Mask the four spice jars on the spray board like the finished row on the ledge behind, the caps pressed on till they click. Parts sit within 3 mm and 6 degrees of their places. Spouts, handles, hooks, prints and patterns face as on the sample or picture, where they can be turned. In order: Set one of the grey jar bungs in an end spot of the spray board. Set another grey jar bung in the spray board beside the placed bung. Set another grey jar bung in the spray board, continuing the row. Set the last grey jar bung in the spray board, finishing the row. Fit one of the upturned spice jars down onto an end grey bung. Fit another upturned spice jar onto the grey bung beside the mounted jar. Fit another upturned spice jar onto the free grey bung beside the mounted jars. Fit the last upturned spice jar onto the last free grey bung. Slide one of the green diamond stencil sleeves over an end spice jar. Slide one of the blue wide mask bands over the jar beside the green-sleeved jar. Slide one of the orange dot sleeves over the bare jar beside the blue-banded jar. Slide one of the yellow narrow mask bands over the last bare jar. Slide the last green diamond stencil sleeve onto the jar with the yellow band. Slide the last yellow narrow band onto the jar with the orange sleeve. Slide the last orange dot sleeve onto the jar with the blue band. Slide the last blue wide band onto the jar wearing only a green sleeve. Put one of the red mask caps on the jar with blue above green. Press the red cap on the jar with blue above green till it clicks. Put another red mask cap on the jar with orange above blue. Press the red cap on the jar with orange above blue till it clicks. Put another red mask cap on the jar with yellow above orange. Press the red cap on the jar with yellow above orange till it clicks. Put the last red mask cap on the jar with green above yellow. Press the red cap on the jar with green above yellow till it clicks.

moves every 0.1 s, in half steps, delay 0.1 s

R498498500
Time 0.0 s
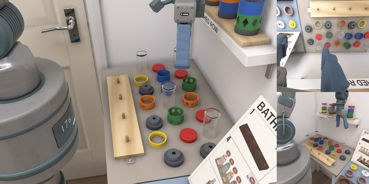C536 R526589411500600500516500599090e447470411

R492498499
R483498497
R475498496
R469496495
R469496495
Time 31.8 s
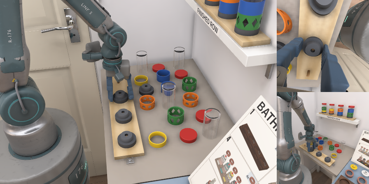C536 R469655452491600499401491490064e422519420

hold
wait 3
R497496499
R495492498
R495484498
R497474499
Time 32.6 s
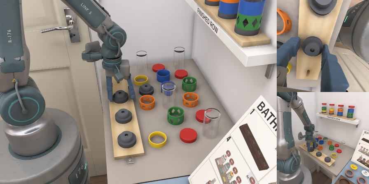C536 R468654452491600499401491490064e421519420

R503458501500498500500
R510446504500492500500
R528452511500482500500
R547468519500472500500
R557484522501466502500
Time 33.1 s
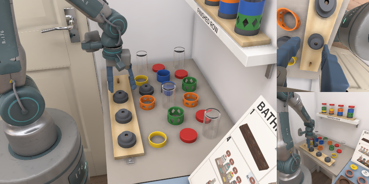C536 R471644453491600499402491483064e416518417

R560492523500464500500
R559498524500464500500
R556502523500464498500
R550512519500468498500
R540520515500476498500
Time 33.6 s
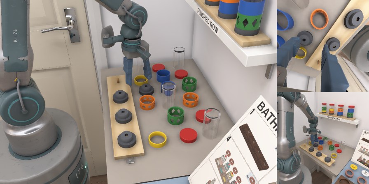C536 R487642459491600496412490453064e428521424

R526520509500486500500
R512516503500492500500
R502510500
hold
hold
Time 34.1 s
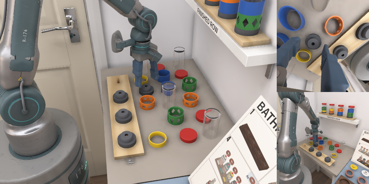C536 R494647462491599494420490441064e436524428

R498498498
hold
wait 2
R498508500
R498522498
R498532498
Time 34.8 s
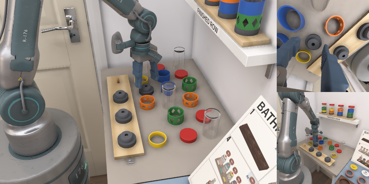C536 R494649462492600494419490442064e436524428

R498536500
R498532500
R500524500
R500512500
R498504500502500498487
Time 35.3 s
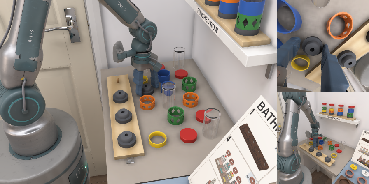C536 R494658462492599494419490442064e441526432

hold
R500498498
hold
hold
R498498500500500500493
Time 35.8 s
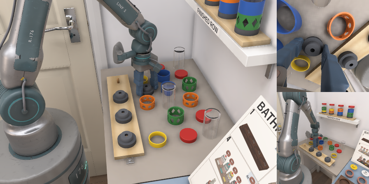C536 R495658462492600495419491442057e442526432

hold
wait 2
R498488498
R494474499
R483460506
R468452514
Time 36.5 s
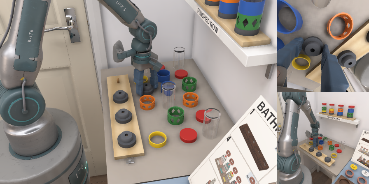C536 R495657462492600495419491442057e440526431

R444454524
R424460533
R415468537
R417476536
R430484530
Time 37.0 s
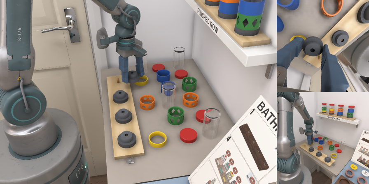C536 R479646469493600494419491441057e426521427

R445492522
R465500514
R478506509
R490506502
hold
